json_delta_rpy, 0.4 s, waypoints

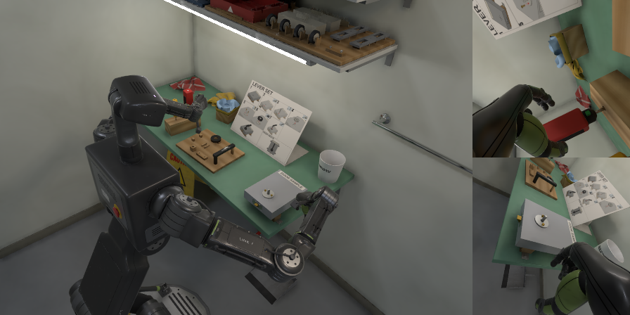R 538 -280 121, 1 0 -100, 44 90 1, 40, tips 15 9 125, 15 85 125, 6 44 74, -10 40 66, -21 39 59. L 642 583 178, 6 96 -26, -100 6 -1, 65, tips 15 -7 125, 24 -87 126, 6 -87 125, -10 -40 66, -22 -39 59. Base. Camera -289 -797 1147, 52 58 -63, 76 -65 4

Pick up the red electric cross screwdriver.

{"right": {"position": {"x": 0.0, "y": -0.1, "z": -0.1}, "thumb": {"thumb_x": -0.1, "thumb_y": -0.4, "thumb_z": -0.1}, "index": {"index_x": 0.0, "index_y": 0.2, "index_z": 0.0}, "middle": {"middle_x": 0.0, "middle_y": 0.1, "middle_z": -0.1}, "ring": {"ring_x": -0.1, "ring_y": -0.1, "ring_z": 0.0}, "little": {"little_x": 0.3, "little_y": 0.2, "little_z": -0.4}}, "left": {"position": {"x": 3.0, "y": 23.7, "z": -4.1}, "rotation": {"roll": -0.2, "pitch": -0.3, "yaw": -1.3}, "thumb": {"thumb_x": 0.1, "thumb_y": 0.3, "thumb_z": 0.0}, "index": {"index_x": 0.0, "index_y": -0.2, "index_z": 0.0}, "middle": {"middle_x": 0.0, "middle_y": -0.2, "middle_z": 0.0}, "ring": {"ring_x": 0.3, "ring_y": -0.6, "ring_z": -0.5}, "little": {"little_x": 0.6, "little_y": -0.1, "little_z": -0.6}}, "base": {"forward": -0.1, "left": -0.1, "turn_left": 0.0}}
